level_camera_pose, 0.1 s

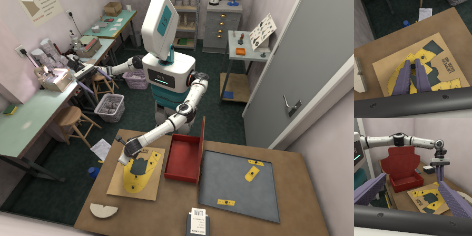R -477 650 770, 78 23 -58, -61 10 -79, 128. L -319 877 402, -44 87 21, 42 0 91, 12. Base. Camera 1078, -1 79 62, 100 2 0
R381663442578523442439510421128 L420719350456587521542500591012 B500500500

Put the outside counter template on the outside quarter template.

L415729359456587523548501588000
